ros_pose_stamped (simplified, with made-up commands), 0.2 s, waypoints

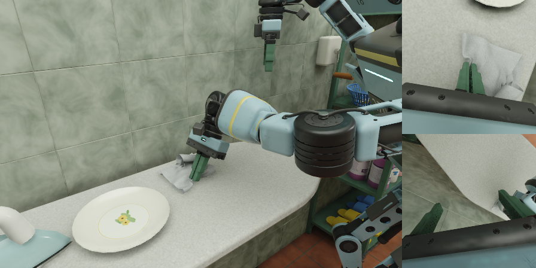R 457 -20 1172, 0 0 -100, 0 100 0, 110. L 646 194 897, 32 36 -88, 82 -56 7, 3. Camera 504 785 1287, 18 -90 -40, -98 -19 -3
right_pose: {position: {x: 0.4572, y: -0.0195, z: 1.1715}, orientation: {x: 0.001, y: 1.000, z: 0.000, w: 0.000}}
right_gripper: {position: 0.1100}
left_pose: {position: {x: 0.6456, y: 0.1937, z: 0.8965}, orientation: {x: -0.853, y: -0.460, z: -0.233, w: 0.086}}
left_gripper: {position: 0.0027}

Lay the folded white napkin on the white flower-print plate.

right_pose: {position: {x: 0.4579, y: -0.0192, z: 1.1721}, orientation: {x: 0.001, y: 1.000, z: 0.000, w: 0.000}}
left_pose: {position: {x: 0.6578, y: 0.1854, z: 0.9530}, orientation: {x: -0.854, y: -0.458, z: -0.233, w: 0.084}}
left_gripper: {position: 0.0056}
